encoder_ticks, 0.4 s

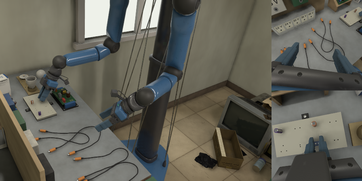R joints 8 -1 89 1 -57 -3, 531 -273 37, 50 -5 -87, -10 -100 0, 15. L joints 19 -11 113 43 -75 110, 481 198 170, 59 -50 -64, -72 -68 -13, 94. Torso joints 832. Base. Camera 1019 887 901, -61 -58 -54, -73 67 11
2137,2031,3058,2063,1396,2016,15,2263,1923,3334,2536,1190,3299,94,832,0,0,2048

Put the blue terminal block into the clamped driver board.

2099,2007,3159,1996,1316,2151,11,2264,1923,3334,2536,1190,3299,94,832,0,0,2048
